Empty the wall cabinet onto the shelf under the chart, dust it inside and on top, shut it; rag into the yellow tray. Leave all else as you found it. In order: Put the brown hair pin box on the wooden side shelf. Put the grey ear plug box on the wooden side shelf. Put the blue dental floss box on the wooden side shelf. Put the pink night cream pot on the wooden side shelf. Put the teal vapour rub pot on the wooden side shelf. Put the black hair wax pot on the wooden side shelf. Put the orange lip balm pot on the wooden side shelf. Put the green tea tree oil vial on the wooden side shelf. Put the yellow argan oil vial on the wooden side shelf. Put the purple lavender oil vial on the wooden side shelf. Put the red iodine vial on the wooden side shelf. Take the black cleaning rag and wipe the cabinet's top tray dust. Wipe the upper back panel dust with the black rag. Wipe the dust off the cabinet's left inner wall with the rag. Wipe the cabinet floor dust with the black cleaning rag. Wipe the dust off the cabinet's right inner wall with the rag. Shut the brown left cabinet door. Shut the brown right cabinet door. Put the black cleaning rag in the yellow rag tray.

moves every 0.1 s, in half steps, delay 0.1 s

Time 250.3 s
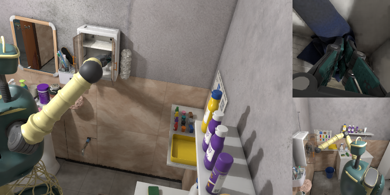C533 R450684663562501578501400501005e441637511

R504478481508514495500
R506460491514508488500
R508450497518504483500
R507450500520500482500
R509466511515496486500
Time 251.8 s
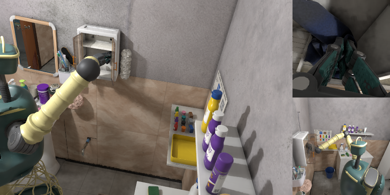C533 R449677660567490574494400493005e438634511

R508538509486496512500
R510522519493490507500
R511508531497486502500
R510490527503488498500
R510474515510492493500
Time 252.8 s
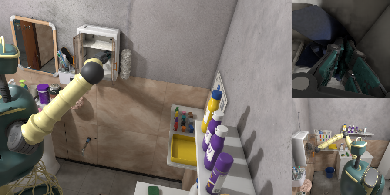C533 R450673666559484579490401487005e443638511

hold
hold
hold
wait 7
R498502497498498501500
R487508492495496503500
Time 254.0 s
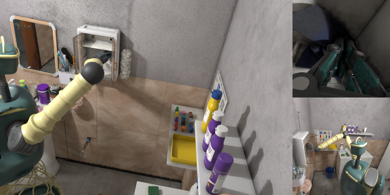C533 R450672666558482579490402485005e443639511

R469520482488492508500
R450528471481486510500
R442524452481484510500
R444516434487484509500
R451508418492484505500
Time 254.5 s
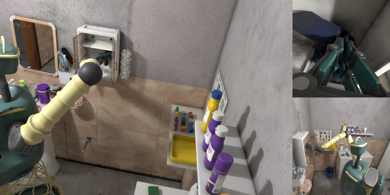C533 R439677657550497586498400497005e442635502

R457498413497486502500
R467478428498490501500
R477454450498492501500
R485426474
R495408492
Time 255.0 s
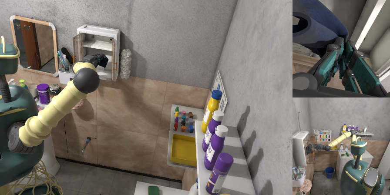C533 R430671639541500591500400500005e442631480

R503408508
R509422521500502500500
R521448546500506500500e475482531
R529474570500510500500e483488566
R537492586500512500500
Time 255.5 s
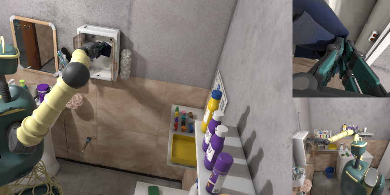C533 R433651645544500590501400500005e432623477

R542502590498514501500
R546514573488514508500
R547522550481514510500
R540520529481512510500
R534516516485508510500
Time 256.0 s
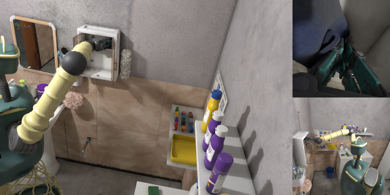C533 R445653664554511583506401509005e425621498

R532512508492504505500
R530510502
R519510500
hold
R506508501
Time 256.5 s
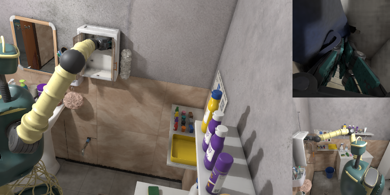C533 R450654665555517582510401513005e422620501

hold
hold
R506510494498506501500
R504510488498510501500
R502508482497516499500
R503508476497518499500
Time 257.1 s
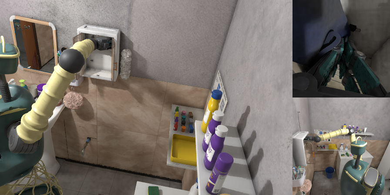C533 R450654664558517580511401513005e421619501

hold
R506508498498502501500
R508508512498492501500
R509508518498486501500
hold
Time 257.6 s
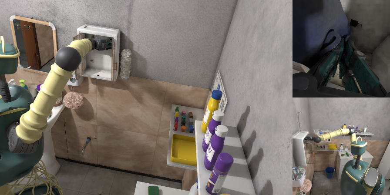C533 R450654662562517577511401513005e418618501

R505510504500500500500
R503508491499510498500
R502508482499516498500
R501502480504516495500
R503496486509512492500
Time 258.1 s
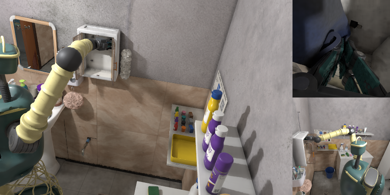C533 R450654662563516576511401512005e418617501

R506486494517506486500
R506478498523502480500
R504472499527500475500
R503468498528500474500
R503474501525500479500
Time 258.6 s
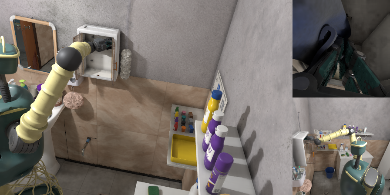C533 R450649660567495574497400496005e419618502

R502480503520498482500
R503488512512490490500
R506494520507484496500
R507498517503484498500
R505500511502490499500
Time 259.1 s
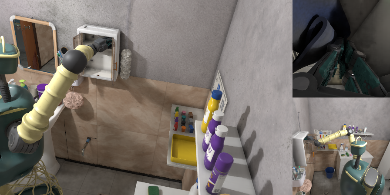C533 R451644662561477576486403482005e425622504

R502500499502500499500
R500500486502510499500
R500502481502514499500
R499500484500512500500
R502500499500502500500
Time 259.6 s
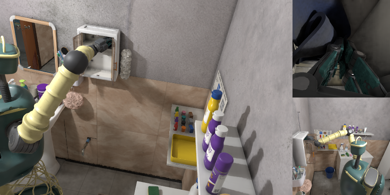C533 R451645662562476575485403481005e424622504

R504500514500490500500
R507502522498484501500
R508506519497484502500
R502512511490490507500
R502520506482496512500
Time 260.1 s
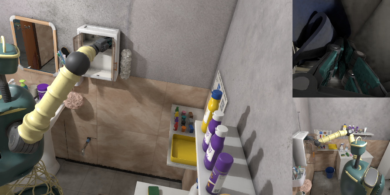C533 R451645664557478579487402482005e427624504

R501528502473500518500
R501532502470500520500
R502530499471500521500
R502528499474500519500
R502522499478500514500
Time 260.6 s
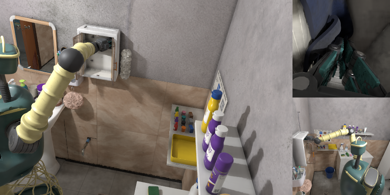C533 R451652665557504582502400503005e419618502

R503516501485500510500
R503512501492500505500
hold
hold
R506510501
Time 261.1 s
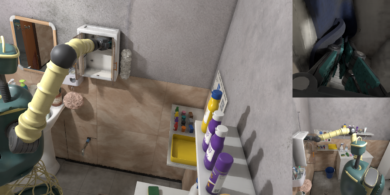C533 R451654665556516582509401513005e412615502

R510510501
hold
hold
R508512495497506502500
R507512488497512502500
R504510481498516501500
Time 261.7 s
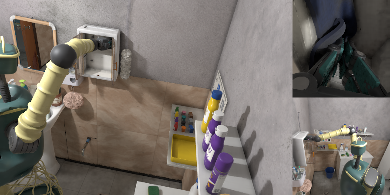C533 R451654664556516581510401513005e412614502

R503510476498518501500
hold
R507508500498502501500
R510508512498492501500
R512508518498486501500
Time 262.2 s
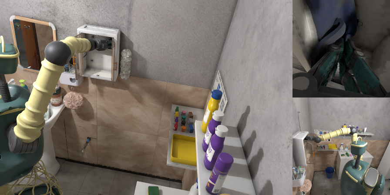C533 R451654661563516576511401512005e407612502

hold
R509510506498500501500
R506510491497512499500
R505508482499518498500e489496505
R505502482505516497500e519508500
